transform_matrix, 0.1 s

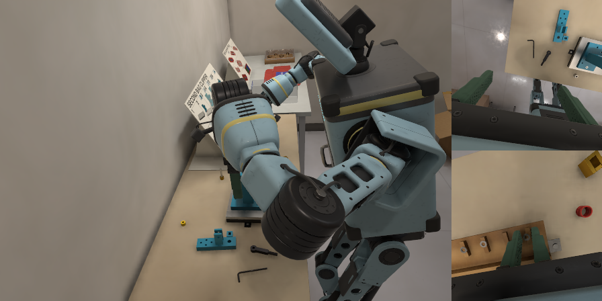R 307 -502 26, -22 0 -97, 1 100 0, 18. L 330 259 382, -2 1 -100, -1 -100 -1, 110. Base. Camera 223 896 851, 18 -84 -52, -98 -14 -11
right matrix: -0.975 0.006 -0.224 0.307 0.006 1.000 0.000 -0.502 0.224 -0.001 -0.975 0.026; gripper: 0.018
left matrix: 1.000 -0.010 -0.022 0.330 -0.010 -1.000 0.011 0.259 -0.022 -0.010 -1.000 0.382; gripper: 0.110
base: 0.000 0.000 0.000

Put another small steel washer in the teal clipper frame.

right matrix: -0.975 0.005 -0.223 0.306 0.005 1.000 0.000 -0.502 0.223 -0.001 -0.975 0.023
left matrix: 1.000 -0.010 -0.020 0.329 -0.010 -1.000 0.010 0.259 -0.020 -0.010 -1.000 0.383
